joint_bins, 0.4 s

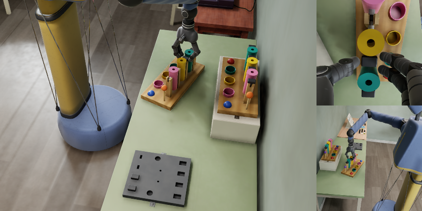R joints 91 37 -115 107 -67 -6 -6, 699 -192 171, -1 -1 -100, -96 27 1, 39, tips 0 -31 177, 15 30 178, -15 30 178. Torso joints 881. Base. Camera 998 -1731 1353, -20 68 -70, 96 28 1

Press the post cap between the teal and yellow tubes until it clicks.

132 130 131 137 123 129 135 68 128 128 128 128 128 128 128 129 128 128 128 128 128
